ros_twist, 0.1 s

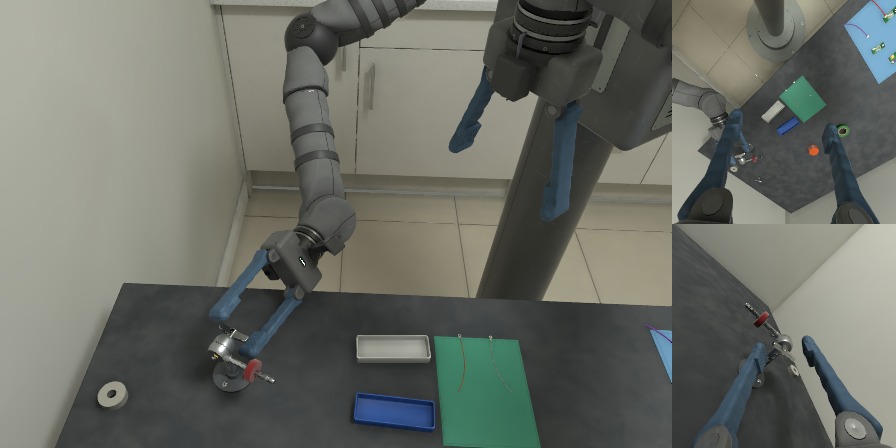R 686 57 885, 86 52 0, 28 -47 83, 57. L 376 177 1130, 0 0 -100, -9 100 0, 124. Camera 770 484 1522, -34 -61 -72, -87 49 0

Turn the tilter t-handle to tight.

right_twist: {linear: {x: 0.006, y: 0.003, z: 0.007}, angular: {x: -1.45, y: -0.90, z: -0.01}}
right_gripper: {position: 0.025}
left_twist: {linear: {x: 0.000, y: 0.000, z: 0.000}, angular: {x: 0.00, y: 0.00, z: 0.00}}
left_gripper: {position: 0.124}
